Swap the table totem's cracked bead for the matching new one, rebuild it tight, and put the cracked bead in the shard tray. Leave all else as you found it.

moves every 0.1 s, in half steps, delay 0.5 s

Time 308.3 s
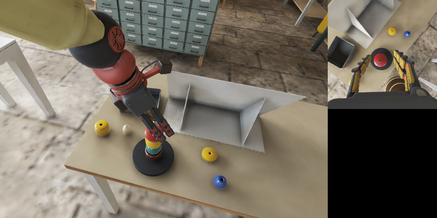C548 R499598323535592516544499410076e423469245

hold
hold
R498514499
R498528499500500500493
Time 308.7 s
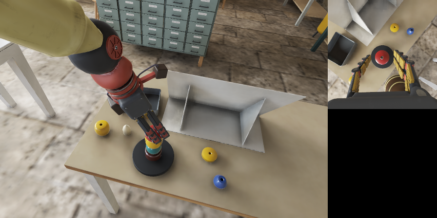C548 R498601323534593517545500411076e423470245

R497534498
R497526500
R496514499500502500504
hold
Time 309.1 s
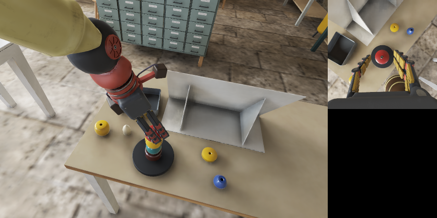C548 R498601323534593517545500411076e423470245

R498496499500500500500
R498496496
hold
hold
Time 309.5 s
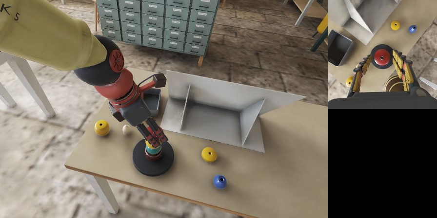C548 R498608323534593516545500411069e425473248

hold
R498496499500500500476
hold
hold
hold
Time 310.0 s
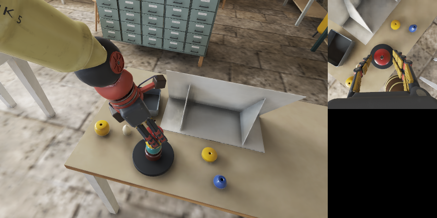C548 R498608323534593516544500410069e425474248

hold
hold
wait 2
R497486498
R497466498
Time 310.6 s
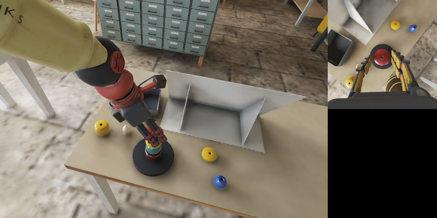C548 R498608323533593516544500410054e425474248

R498442499
R497424498
R500418497
R500420497
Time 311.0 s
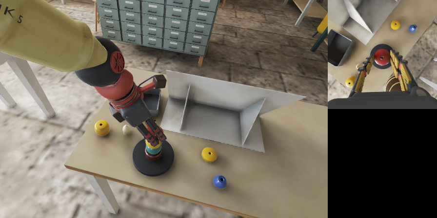C548 R498608323534593516544500410054e425474248

R509438492500502500500
R528464481500504500500
R551502471500506500500
R567536463500508500500
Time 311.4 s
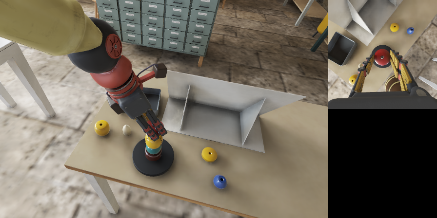C548 R498597323534593517544500410054e422467243

R570564459500510500500
R562578462501512498500
R553586468501510498500
R545594472500508497500
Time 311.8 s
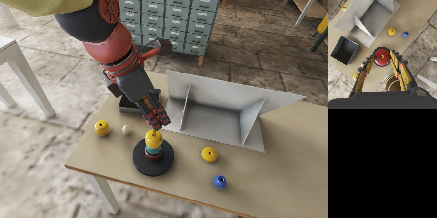C548 R500587321534593516543500410054e421465240

R541598474500508497500
R540600475500508497500
R536598477501508498500
R532598479501508498500
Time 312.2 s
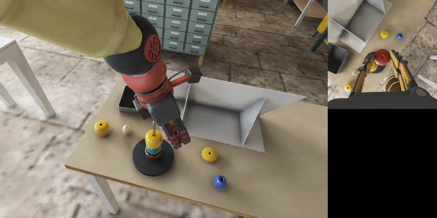C548 R516601313534593513536500407054e433474244

R524588486502508497500
R512572491
R504548495
R497526498
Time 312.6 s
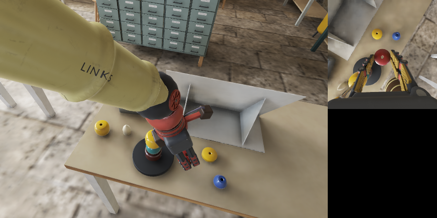C548 R525622308535593511531499405054e444487248

R497512498
hold
R498498499
hold
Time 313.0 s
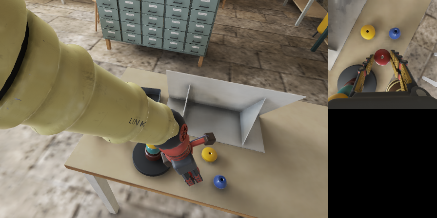C548 R529639305536593510527500404054e449496251

hold
R498496499500500500515
hold
hold
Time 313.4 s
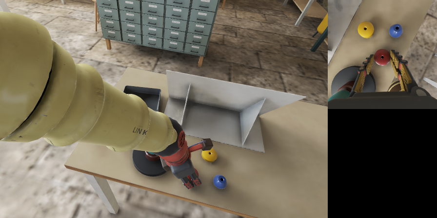C548 R529643305536593510527500404054e450499252

hold
R497496498
hold
hold
hold
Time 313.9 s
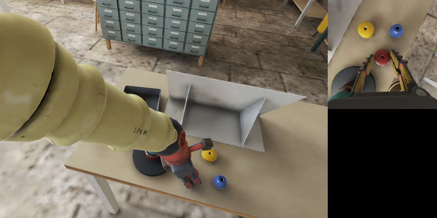C548 R529643305536593510527500404055e450499252

R498486499
R500468497
R495442503501498498507
R485422516502496494500
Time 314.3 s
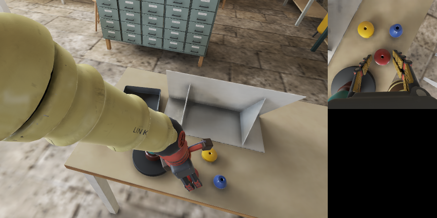C548 R529643305536593510527500404069e450499252

R475408529503494492500
R468404538503492492500
R464402543503492492500
R458404544502492491500
R451408540503492490500
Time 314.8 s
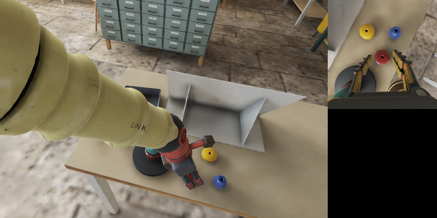C548 R529636306537592511528500404069e447493250

R440412537504490488500
R426430523506490489500
R410452511506490489500
R406482497506490489500
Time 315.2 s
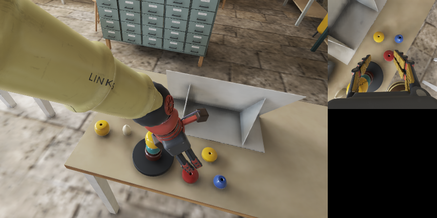C548 R523617314542590515533501406076e436481248

R417504493503490490500
R442522493502494494500
R474532497
R496528502
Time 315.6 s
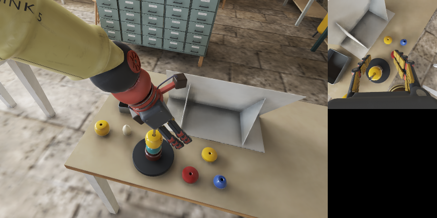C548 R510601321548585521539500408076e423472243

hold
hold
R497494495
hold
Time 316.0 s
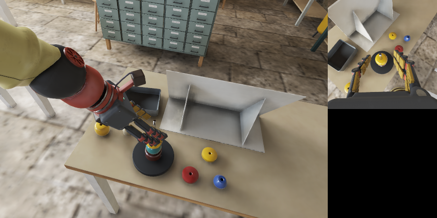C548 R495602321552582525544500410076e415474240

R498506499
R503522502
R505540504
R508552503
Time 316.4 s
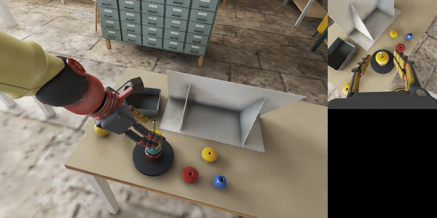C548 R495605321552582525544500410076e416475241

R508548503501498498493
R504536501
R500520500
hold
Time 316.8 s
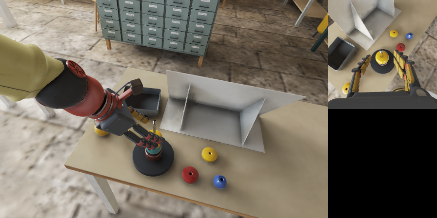C548 R496609322552582525544500410076e417478243

R497498498
hold
hold
hold
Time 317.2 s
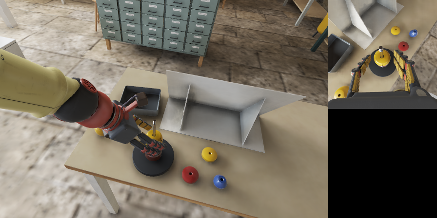C548 R497619322552582526545500411075e419485245

hold
R498496499500500500476
hold
hold
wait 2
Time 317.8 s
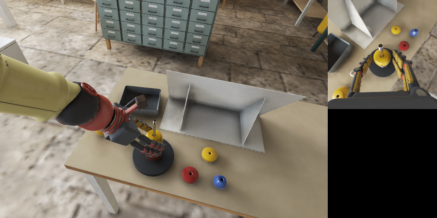C548 R497619323552582526545500411069e419485245

hold
hold
hold
hold
hold
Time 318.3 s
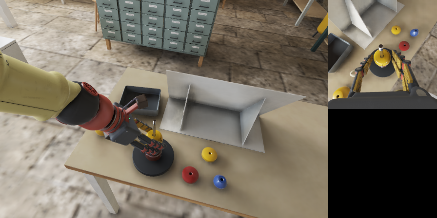C548 R497619323552582526545500411061e419485245

R497486498
R497470498
R498446499e492474491
R498428496e487466485
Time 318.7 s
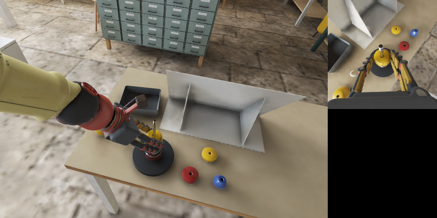C548 R497619323552582526545500411054e419485245

R498418496
R498418496
R498422496
R498420496
